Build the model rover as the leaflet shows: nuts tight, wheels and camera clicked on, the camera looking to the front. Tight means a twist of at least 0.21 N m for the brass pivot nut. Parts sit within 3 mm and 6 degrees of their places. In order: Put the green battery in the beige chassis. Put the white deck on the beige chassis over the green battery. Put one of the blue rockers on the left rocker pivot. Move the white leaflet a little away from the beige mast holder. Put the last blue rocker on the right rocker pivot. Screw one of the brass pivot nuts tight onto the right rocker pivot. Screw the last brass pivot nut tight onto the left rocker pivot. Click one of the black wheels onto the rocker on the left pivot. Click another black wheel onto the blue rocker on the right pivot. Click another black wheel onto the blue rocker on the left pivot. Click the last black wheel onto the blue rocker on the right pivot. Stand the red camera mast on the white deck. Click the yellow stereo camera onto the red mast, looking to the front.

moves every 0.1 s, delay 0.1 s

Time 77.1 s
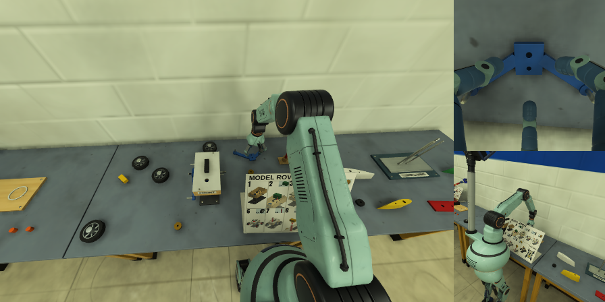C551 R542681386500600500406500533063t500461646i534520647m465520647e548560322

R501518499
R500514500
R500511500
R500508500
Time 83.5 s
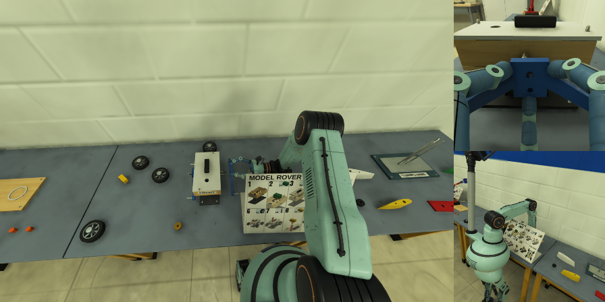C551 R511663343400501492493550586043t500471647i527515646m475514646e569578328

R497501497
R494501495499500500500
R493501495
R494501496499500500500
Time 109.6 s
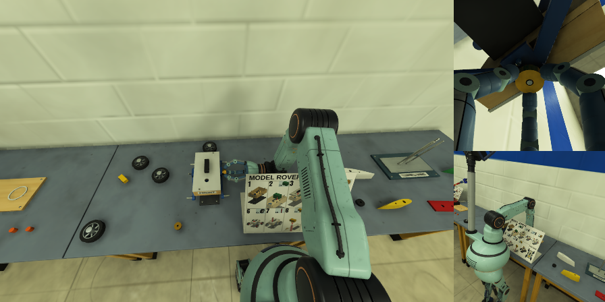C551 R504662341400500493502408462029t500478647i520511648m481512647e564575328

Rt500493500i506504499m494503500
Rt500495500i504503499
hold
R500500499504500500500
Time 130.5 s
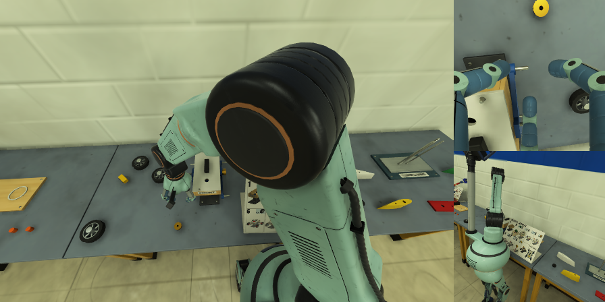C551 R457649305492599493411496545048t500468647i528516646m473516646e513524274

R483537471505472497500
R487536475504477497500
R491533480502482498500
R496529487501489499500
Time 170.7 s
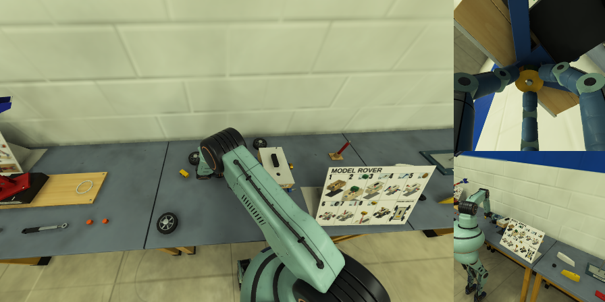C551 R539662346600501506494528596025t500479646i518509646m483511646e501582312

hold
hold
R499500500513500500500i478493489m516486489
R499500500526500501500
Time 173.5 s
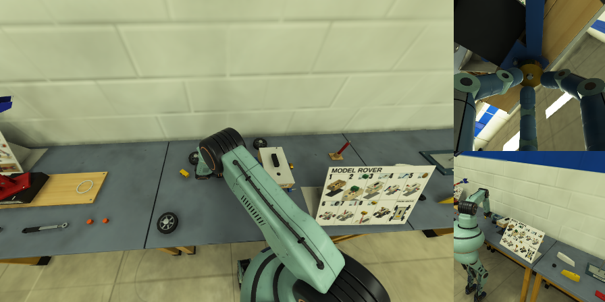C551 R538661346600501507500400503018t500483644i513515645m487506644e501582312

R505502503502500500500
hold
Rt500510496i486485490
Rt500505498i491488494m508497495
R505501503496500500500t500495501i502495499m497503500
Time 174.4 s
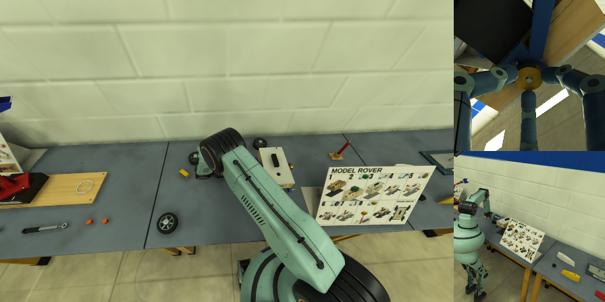C551 R539662346600501506498409541037t500472646i522514646m477513646e501583312

R500500500448499497500t500500501i502500500m499501500
R500500500448500497500t500502500i499499500m501499500
R500500500448500496500
R500500500449500496500
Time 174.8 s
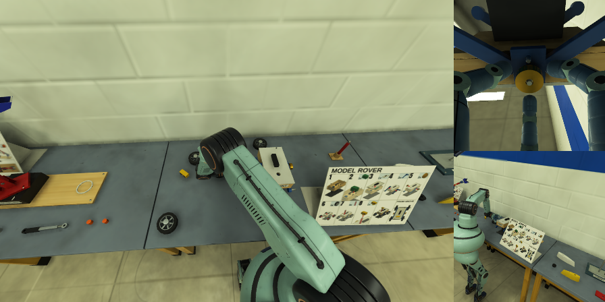C551 R539662346600501507494455589044t500470647i526515647m474515647e501582312

R500500500449500497500
R500500500449500497500
R500500500448500497500
R500500500449500496500
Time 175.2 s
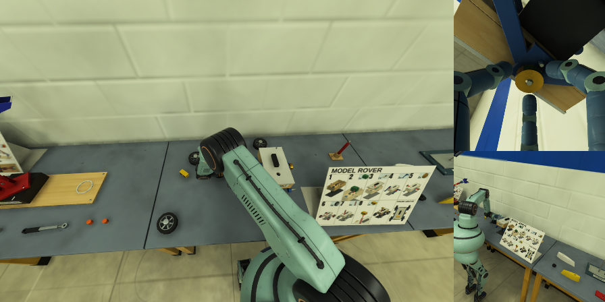C551 R539662346600501507493530595042t500471647i525514647m475515647e501582312

R500500500449500496500
R500500500449500497500
R500500500448500497500
R500500500452499497500
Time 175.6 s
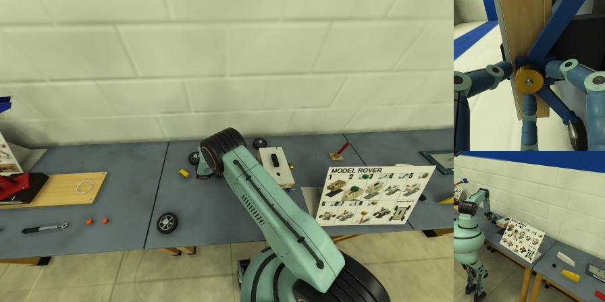C551 R539662346600501506497588547042t500471647i525514647m475515647e501582312

R500500500469499498500
R500500500489500499500
hold
hold
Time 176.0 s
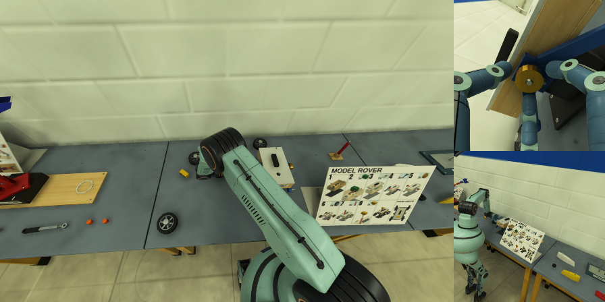C551 R539662346600501507499600502042t500471647i525514647m475515647e501582312

R500500500500500500500t500506500i495497500m504497500
hold
Rt500506500i495497500m505497500
R500500500502500500500t500506500i495497500m505498500
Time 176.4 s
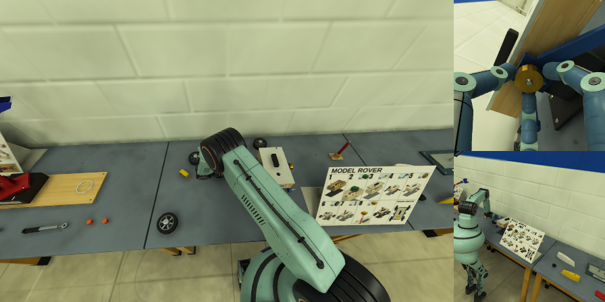C551 R539662346600500507499600502032t500477647i521512647m478512647e501582312

R500500500513500501500t500506500i495497500m505498500
R500500500524500502500t500501500i497499500m505497500
R500500500529500502500t500506497i494497497m505496497
R500500500527500502500t500512494i486493492m512491493
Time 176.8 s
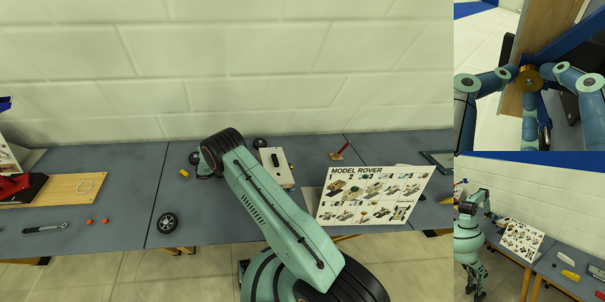C551 R539662346600501507497595531028t500478648i519510648m482512647e501582312

R500500500517500501500t500514493i483492491m513490491
Rt500514494i482494492m513488492
Rt500515493i480494491m514485491
R499500500501500500500t500517492i478494489m515483489
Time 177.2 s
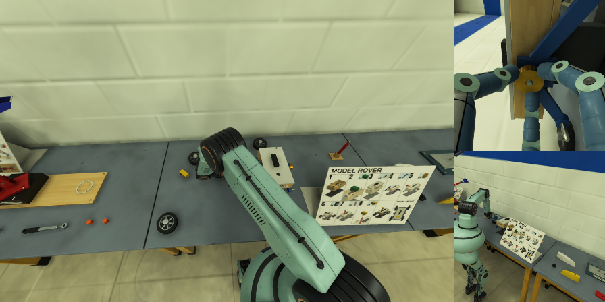C551 R539662346600500507497589545026t500479647i519508646m483513646e501582312

Rt500518492i477494489m516483489
Rm516482489
R499500501502500500500
R499500501513500501500
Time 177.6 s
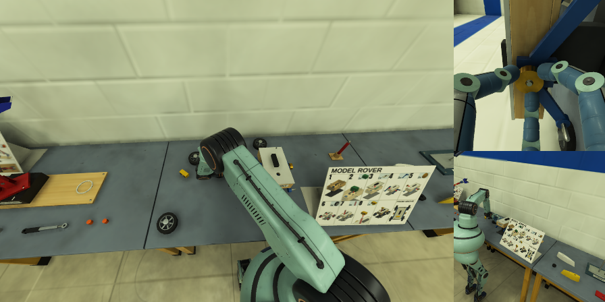C551 R539662346600500507497588547025t500480647i519508646m483513646e501583312

R499500501525500502500t500517492i477495489m515481489
R499500501531500502500
R499500501532500502500i475499489m513477489
R499500501532500502500
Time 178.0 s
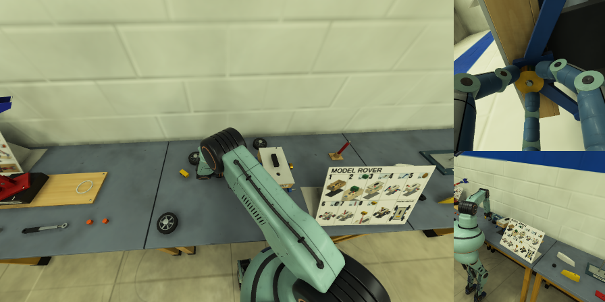C551 R539662346600500507495563578025t500480647i520506646m483513646e501583312

R499500500529500502500i474500488
R499500500519500502500
Ri475502489m513476488
hold
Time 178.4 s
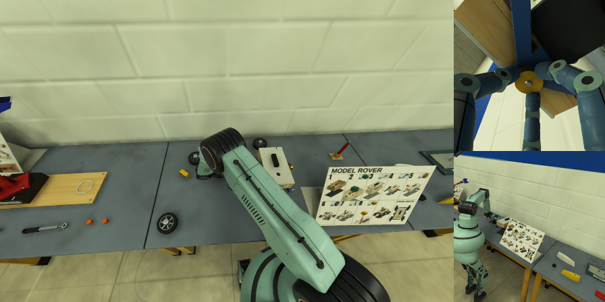C551 R539662346600501507494539592025t500480647i519505646m484515646e501582312

R499499501i475504489m512474487
R499499501503500500500
R499499501514500501500
R499499501524500501500
R499500502519500501500t501515493i473504489m520488489
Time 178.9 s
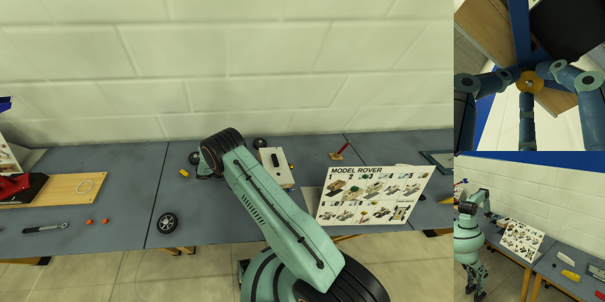C551 R539662346600501506494527596024t500482646i520506646m479498644e501582312

Rt501512494i472503488m515504496
Rt500512494i479492489m512511499
hold
Rt500509496i485495493m503502500
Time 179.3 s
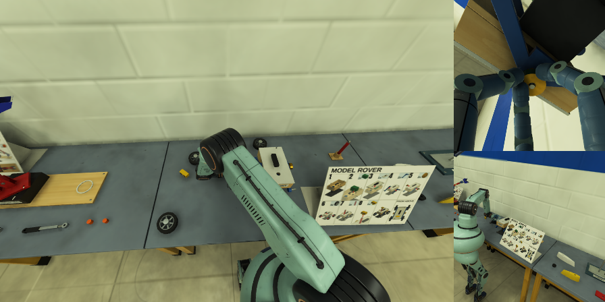C551 R539662345600501506494517598010t500484645i518504646m495497638e501583312

R499498505t500503499i494500498m499498500
Rt500499500i500503500m497498500
R498499504t500498499i502505500m495500500
Rt500498499i503505500m493501501
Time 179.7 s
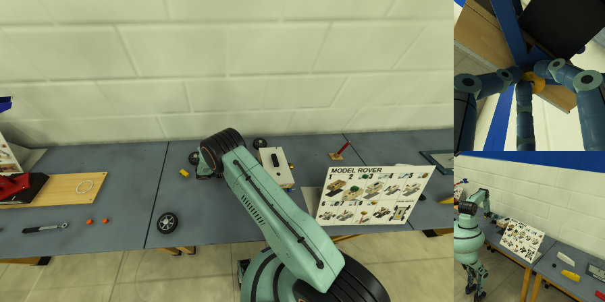C551 R538662346600501506494516599017t500480646i521504646m494495638e501583312

Rt500489499i509510500m484512506
R500500500t500488500i508509500m484515507
Rt500489500i505507500m487515506
Rt500497501i501503501m486512506
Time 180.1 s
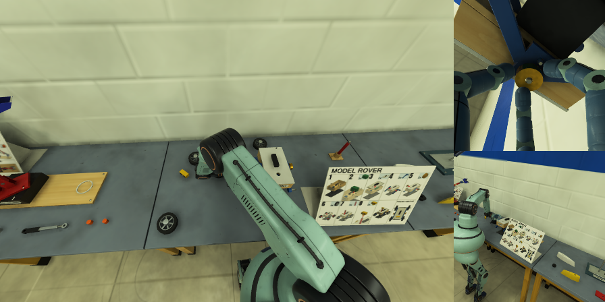C551 R538662346600501506494516599034t500471646i527513646m484502641e501583312

Rm486513506
R499500500m495507502
R496500500t500501500i499500500m500503500
hold
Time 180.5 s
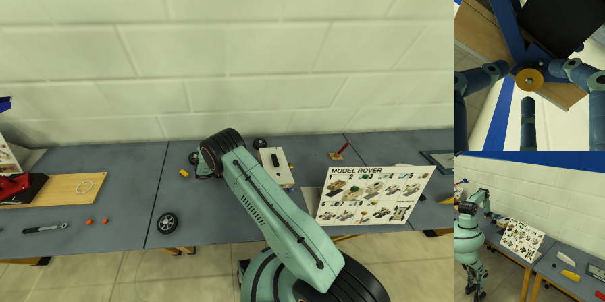C551 R537662346600501506494516599050t500468647i528516647m470517647e500583312

Rm502499500
hold
hold
hold
R503500500507500500500
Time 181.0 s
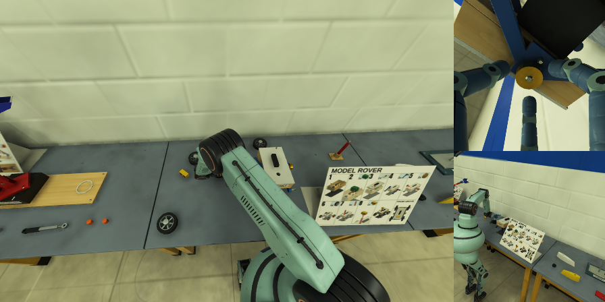C551 R537662346600501506494516599048t500468646i528516647m472516647e500583312

R506500501512500500500
R506500501508500501500
R505500501
hold
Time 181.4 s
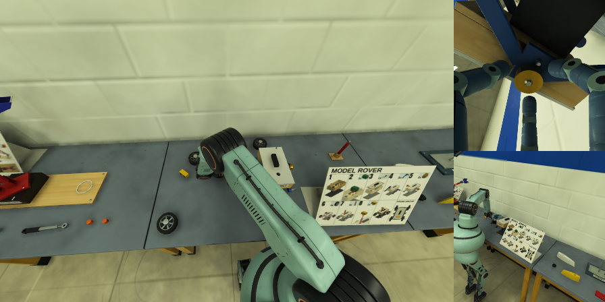C551 R539662346600501506494505600048t500468646i528516647m473516647e502582312

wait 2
Rt500505500i495497500m504497500
hold
Rt500505500i495497500m505497500
Rt500505500i495497500m505498500
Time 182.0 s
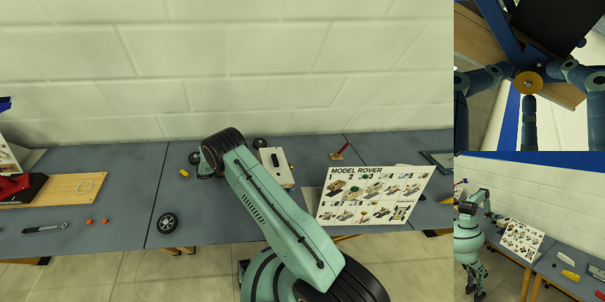C551 R540662346600501506494505600041t500472646i525514647m475514647e502582312

Rt500504500i495497500m505498500
Rt500505500i495497500m505497500
Rt500505500i495497500m505497500
Rt500501500i498499499m501499499
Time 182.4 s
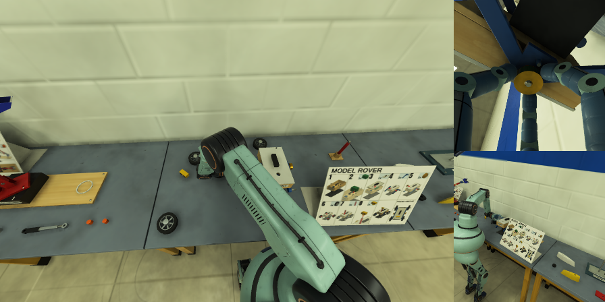C551 R539662346600501506494505600030t500476647i519511647m480512647e502582312

Rt500506497i491495495m509495495
Rt500512494i483490491m516491491
Rt500517492i479488488m521488488
Rt500516493m520488489
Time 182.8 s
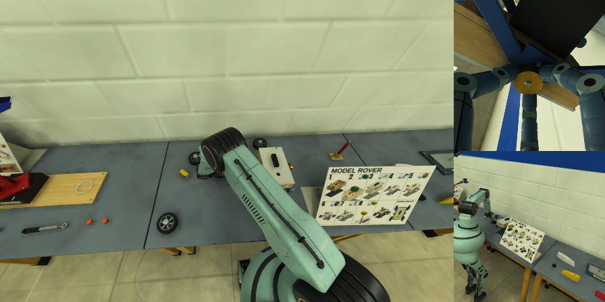C551 R540662346600501506494505600026t500478646i517510646m482511646e502582312

Ri481488489
hold
R499500500506500500500m519488489
R499500500517500501500
R499500499524500501500
R499500499526500501500
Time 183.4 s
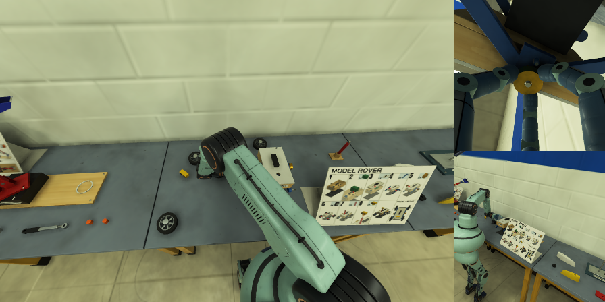C551 R540662346600501506494488599025t500478646i518508646m483512646e502582313

R499500500520500501500i479492489m517485490
R499500500511500501500i478494489m515483490
Ri477496489m513481490
hold
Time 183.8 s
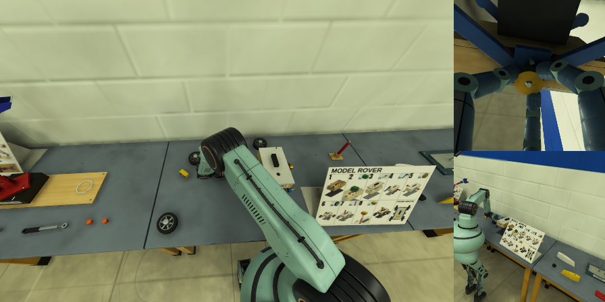C551 R540662346600500506494465594025t500479646i519506646m485514646e502582313

Ri476497489m512480490
R499500500508500500500
R499500500522500501500i475498489m512479490
R499500500525500502500
R500500500515500501500i475500489m512478489
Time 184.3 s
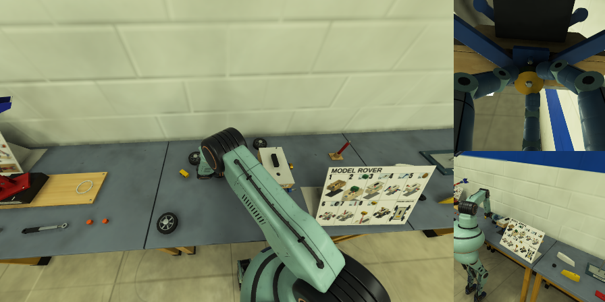C551 R539662346600500506495448585025t500479646i518505646m484514646e502583312

R500499499
Ri476503490m512476489
Rm511475488
Rt500508497i488499496m507488495
R499499499t500501500i500499500m501500500
R498499499t500498500i502501500m498501500
